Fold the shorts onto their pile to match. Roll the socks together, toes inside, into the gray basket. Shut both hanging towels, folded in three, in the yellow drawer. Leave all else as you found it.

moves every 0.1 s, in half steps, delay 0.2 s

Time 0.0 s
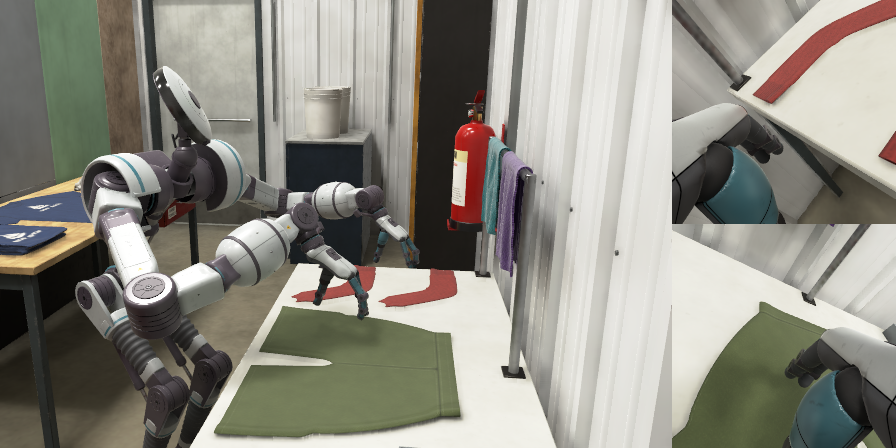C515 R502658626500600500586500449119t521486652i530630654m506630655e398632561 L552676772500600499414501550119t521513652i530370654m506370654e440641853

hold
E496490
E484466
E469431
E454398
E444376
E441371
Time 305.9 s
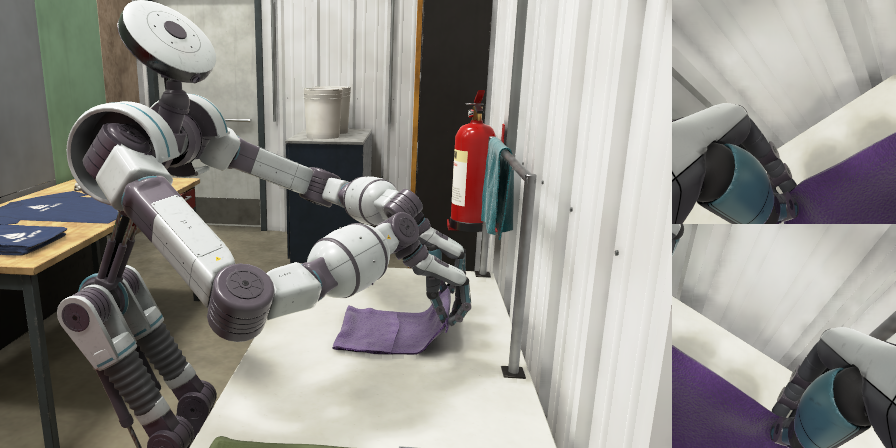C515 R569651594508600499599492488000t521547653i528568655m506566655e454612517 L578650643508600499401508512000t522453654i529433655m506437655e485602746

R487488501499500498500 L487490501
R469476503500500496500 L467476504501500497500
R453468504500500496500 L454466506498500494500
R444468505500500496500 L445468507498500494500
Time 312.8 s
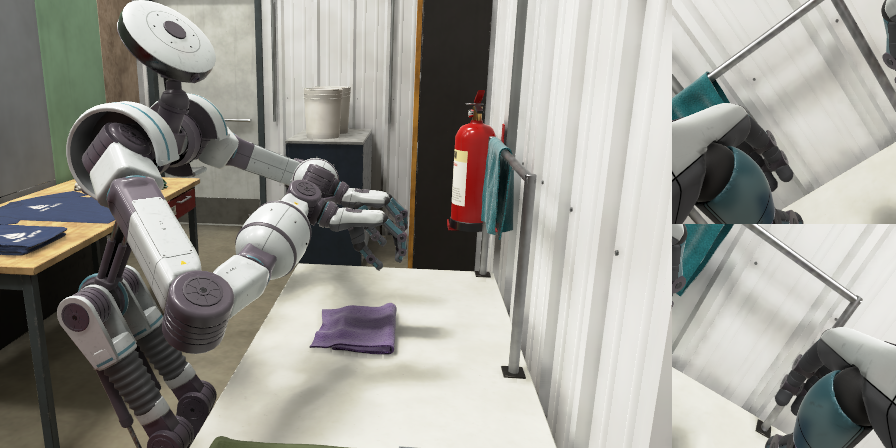C515 R533614599549587494586450489034t521531653i530585655m505585655e438609501 L539613647550587494414550511033t521469653i530415655m506415655e471598767

R548458493499500487500e514488503 L547460496498500485500
R543462494499500487500e514490503 L544464495499502487500
R540464496499500487500e512490504 L542468495498502489500
R536472496500500488500 L536474496499500491500
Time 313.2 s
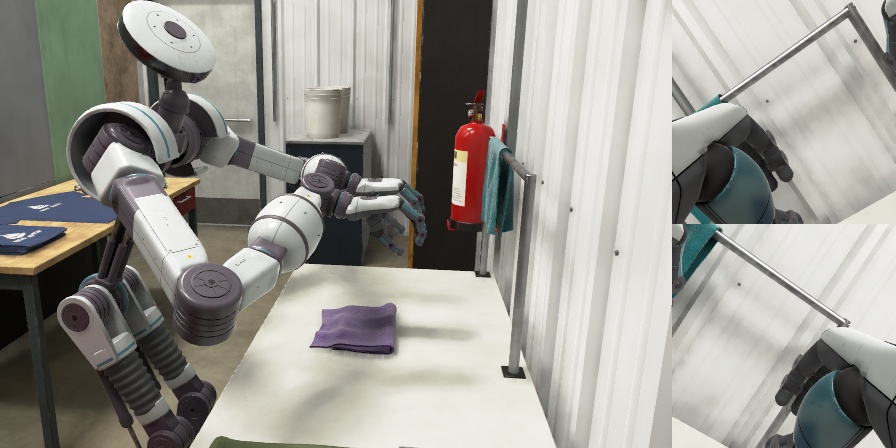C515 R544604598558581493580441490034t521531653i530585655m505585655e443606502 L550603646559581493420559510033t521469653i530415655m506415655e475596765

R522478498 L522480498
R509494499 L509494499500500496500
hold
hold
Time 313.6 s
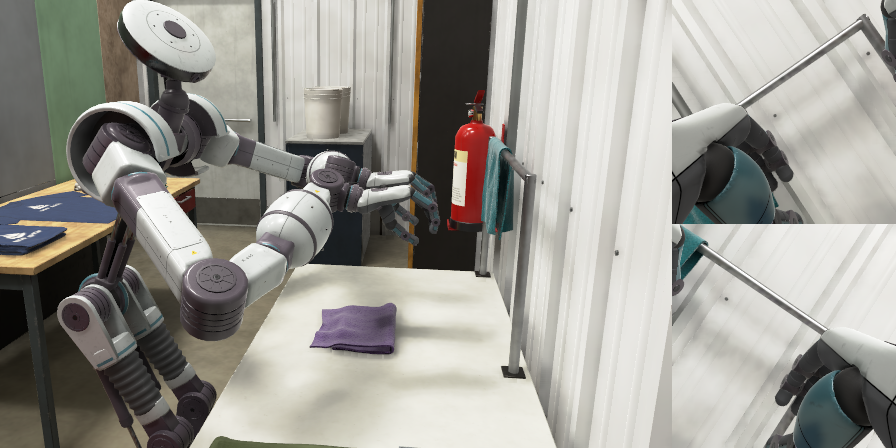C515 R551598597564577492576436490034t521531653i530585655m505585655e445604503 L557598645563577492423564510033t521469653i530415655m506415655e477594764

hold
hold
R484514501500500504500t501499500i500501500m500501500 L484512501500500504500m500499500
R469528503501500509500t501496500i500504500m500504500 L468526502501500509500t500504500i500496500m500496500
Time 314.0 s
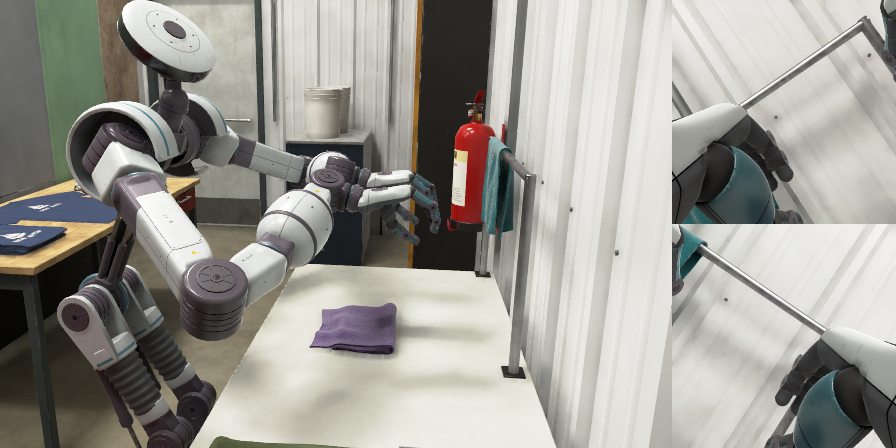C515 R551598597564576492576436490034t521531653i530585655m505585655e445604503 L558598645564576492424565510033t521469653i530415655m506415655e476595764

R456536505500500512500t500492500i500507500m500508500 L454534503500500512500t500508500i500492500m500492500
R453536504501500513500t500490500i500510500m500510500e485506491 L453536504501500513500t500510500i500490500m500490500e491506508
R449542506502500515500t500491500i500509500m500509500e485506491 L450540504502500515500t500510500i500491500m500491500e491504508
R447548506501500516500t500494500 L448546505502500515500e490506506
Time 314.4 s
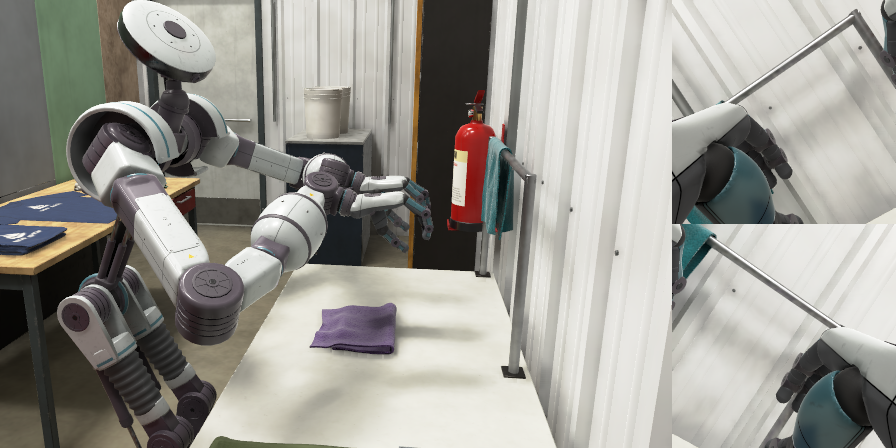C515 R545603598560580493579440490045t521525653i530591655m505591655e443606502 L551603645560580492421560510045t521474653i530409655m506409655e475596765

R442554506502500518500 L441554504502500518500e487512509
R437556505501500521500 L435558506503500519500e484514508
R431562506501500521500 L431560506504500521500e483516506
R427564509502500522500 L428564506502500522500e481518507
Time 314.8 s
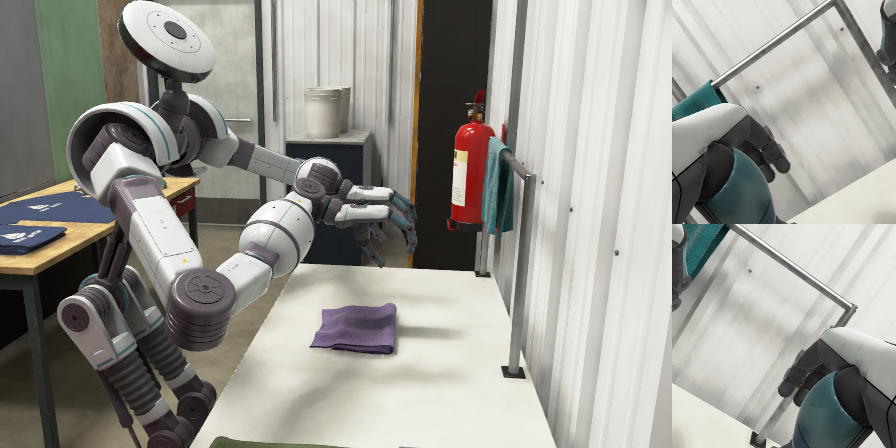C515 R533614599550586494586449489060t521518653i530598655m505598655e439608501 L539613646550586493415551511059t521482653i530402655m506402655e472598767

R424572508503500524500 L426570507502500522500e481520507
R427570509502500522500 L426570507503500524500e479522508
R427572509502500522500 L429570508503500524500e478520507
R428570510502500522500 L430570509502500522500e475520506
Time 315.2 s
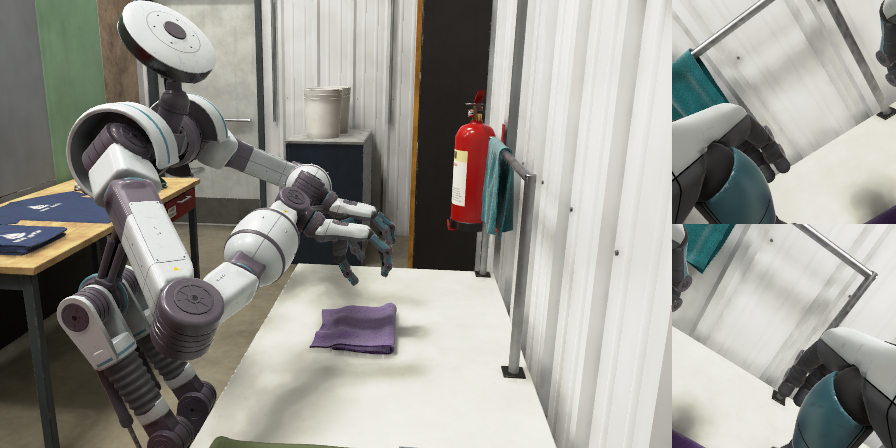C515 R518627600537593496592463489060t521518653i530598655m505598655e433612499 L524627648537593495408538512060t521482653i530402655m506402655e468601769

R432568508501500521500 L434570509503500519500e478522507
R436564508502500518500 L439566508503500519500e480520506
R442562506502500518500 L444560505502500518500e481518503
R447556506501500516500 L449556506502500515500e481516503
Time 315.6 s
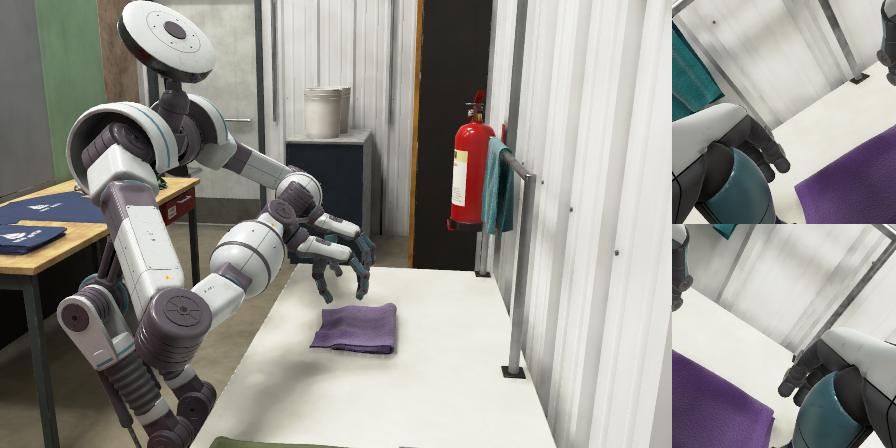C515 R503641602524597497596476488060t521518653i530598655m505598655e427617499 L510641650524597497404524512060t521482653i530402655m506402655e463606771

R452550507501500516500 L454552506502500515500
R457546506501500513500 L458548505501500513500
R461542506503500512500 L464542504500500512500
R466538503502500511500 L467538504502500511500
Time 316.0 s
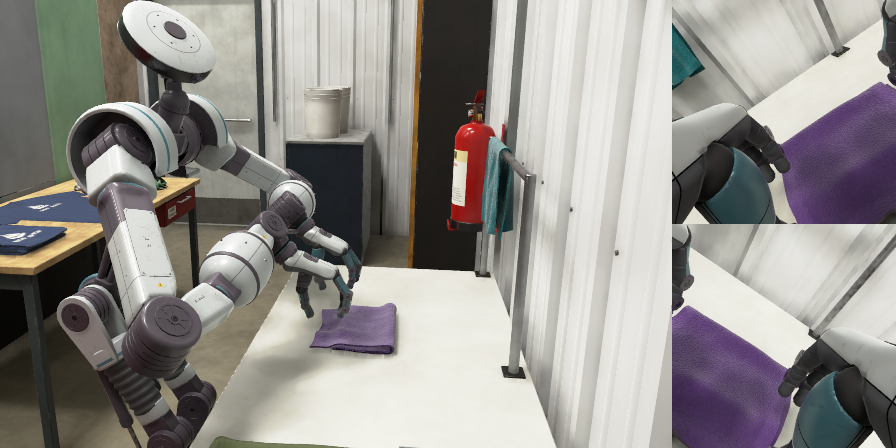C515 R492653604513599499598487488060t521518653i530598655m505598655e421621499 L499652651513599498402513513060t521482653i530402655m506402655e459609772

R479524501 L481524503
R493510500499500503500
hold
L500500500
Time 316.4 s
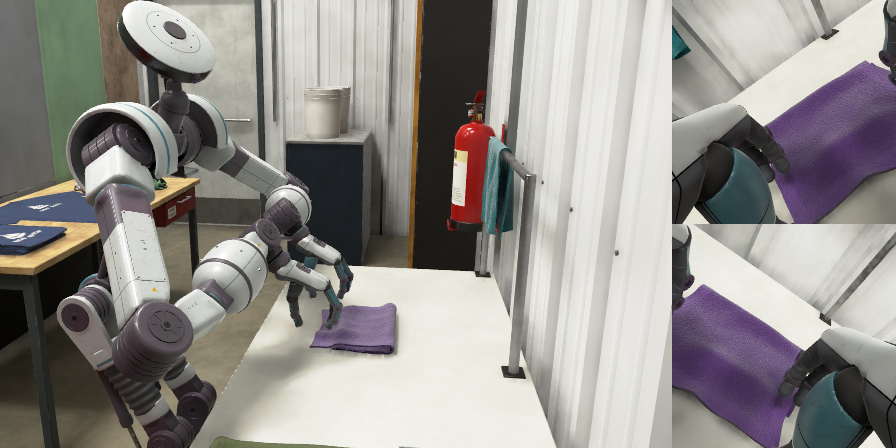C515 R486659604507600500599493488060t521518653i530598655m505598655e417624499 L494659652508600499401508513060t521482653i530402655m506402655e456612772

hold
R500512500 L499512498499500503500
R500534500501500502500e493502500 L499534498e494504499
R500550500499500503500 L498548501
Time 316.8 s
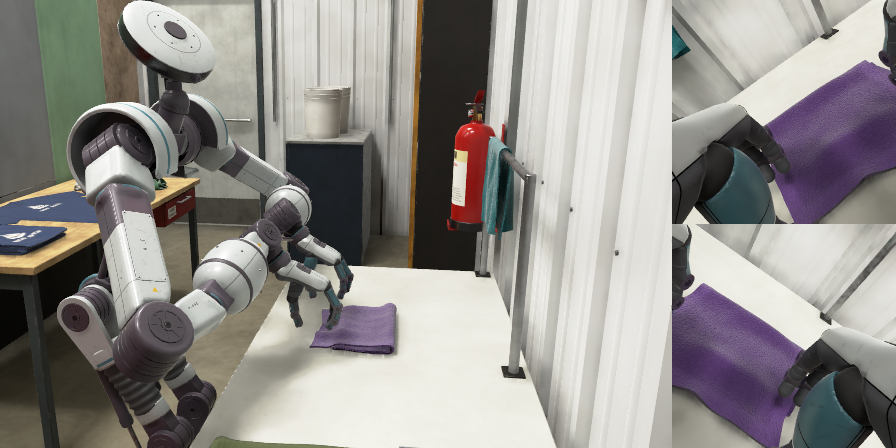C515 R486659604507600499599493488060t521518653i530598655m505598655e417624499 L494659652507600499401507513060t521482653i530402655m506402655e456612772

R500546500 L498546501501500502500
R498536501 L500536500
R500524500 L499524498
R500518500 L500518500
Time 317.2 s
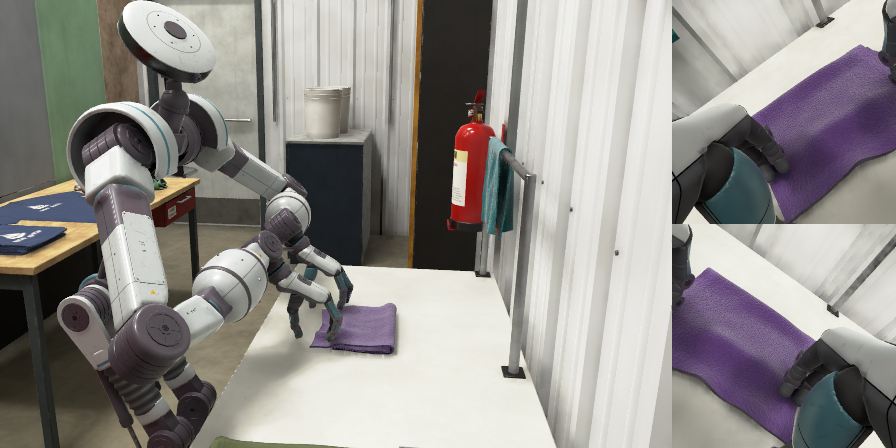C515 R486668605506600499599494488060t521518653i530598655m505598655e415625499 L493668652505600500401505513060t521482653i530402655m506402655e454614772

R500512500 L501512502
Rt500502500 L501508502t501497500m500501500
R503510498t501506500i500497500m500498500 L504508500499500498500t501493500i499503500m500502500
R508508497t501513499i500493499m501496499 L507508500t501486498i499508499m500504499
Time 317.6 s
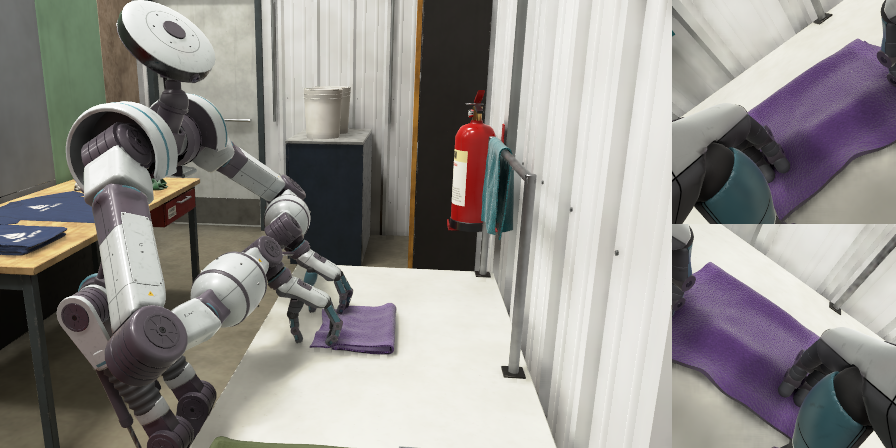C515 R486670605506600499599494488060t521518653i530598655m505598655e414626499 L493670652505600499401505513060t521483653i530402655m506402655e453615772

R511508498501500497500t502523496i500486498m501493498 L510508501t502475496i499514498m500507498
R511508498500500496500t502525496i500487498m500492499 L512508500t502475495i500513498m500507498
R511506498t502526493i500484497m500490498 L509506499501500497500t502474494i500516497m500510498
R506502498t501512497i500490498m500492499 L506504498501500497500t502480494i500516496m500511498
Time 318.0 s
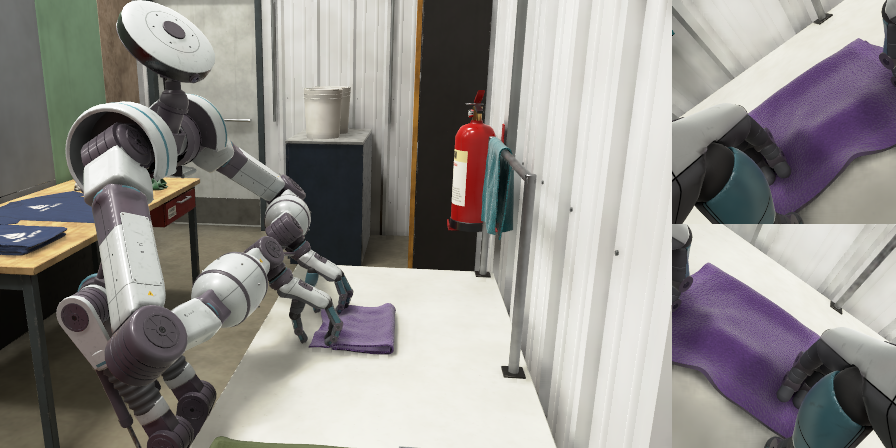C515 R487671604506600500599494488036t522534651i530588653m506593653e414626499 L494670652506600499401506513035t522465651i529412653m506408653e453615772

R506502498501500497500t500501501i500496500m500495500 L504504500t501489497i500512498m500509499
R506502498t500499502i500497501m500495501 L506500501499500498500t500496500m500506500
R506502498499500498500t500498502i500499501 L507500500501500497500t499500501i500504500m500503501
R507500500498500497500t500504500i500496500m500495500 L507502500501500497500t499500501m500502501
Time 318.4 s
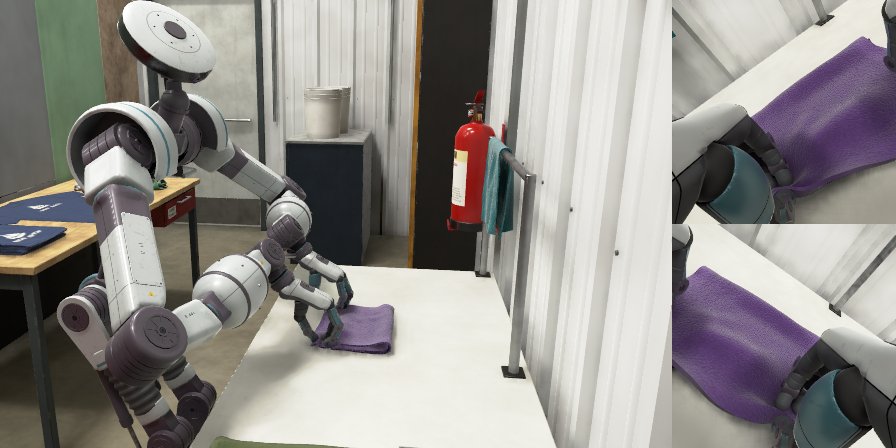C515 R488671604508600500599492488011t523548649i530577652m506583652e414626499 L496671651507600499401507513005t524448647i529424651m506420651e453616771

R507502500t500501500i500499500 L509504499t499503502i500501500m500501501
R506502498501500497500t500503500i500498500m500496500e503496498 L507504500499500498500t500501502i500502501m500501501
R506502498501500497500t499501500e503494498 L507502500500500496500t500501501e503496501
R506502498500500496500t500508498i500494499m500496500 L507502500t501492498i500507499m500504500
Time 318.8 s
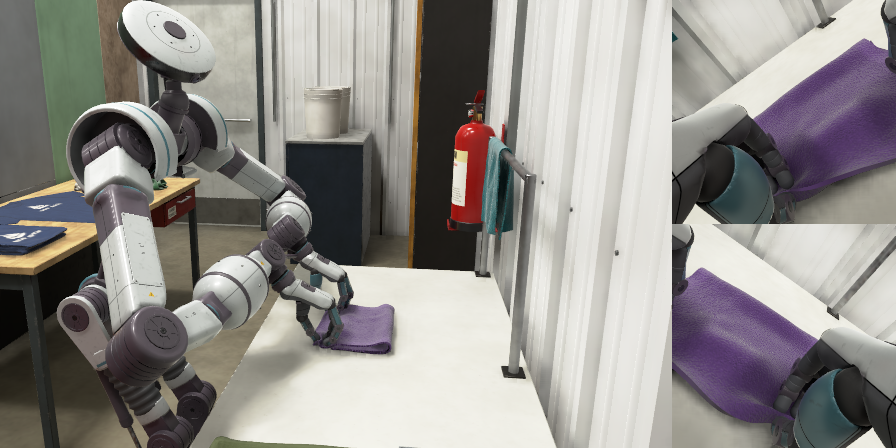C515 R490671604509600499599491488006t523549649i530574652m506578652e414626500 L497671651509600499401509513006t522451649i529425652m506422652e453616771

R507502500t500509497i500493498m500496499 L507502500500500496500t501490497i500507498m500505499
R507502500500500496500t502518493i500487496m500494498 L507504500500500496500t502484494i500511496m500507498
R507502500500500496500 L506504501500500496500
R506502498498500494500t502521491i499485494m500494498 L507502500498500494500t503481492i500514495m500506498
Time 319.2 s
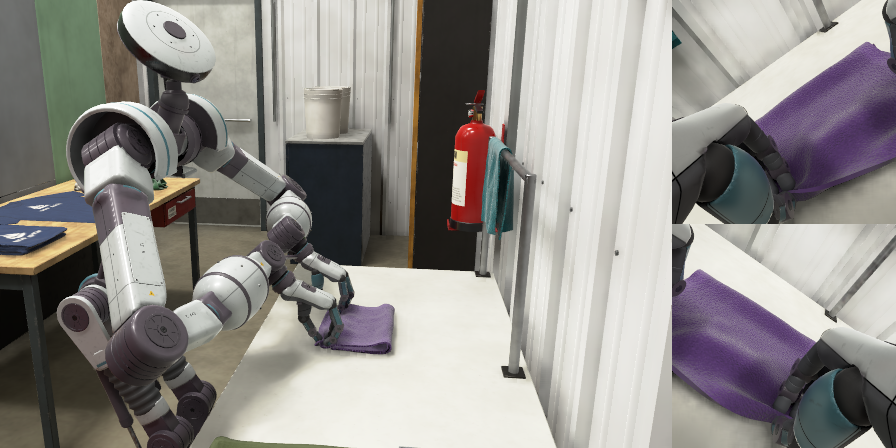C515 R491671604512599499599488488002t523551650i530573652m506574652e414626499 L498671651512599498402512513000t522448650i529429652m506427652e454615771

R506502498500500493500t502522491i499483494 L506502498498500494500t503479491i500515494m500506498
R506502498499500491500t502522490m500494498 L506504498499500491500
R504502500498500489500t502523490i500482493 L504504500500500488500t502478491i499516494m500506498
R504502500499500491500i500481493m501493498 L503504501499500491500i499517494
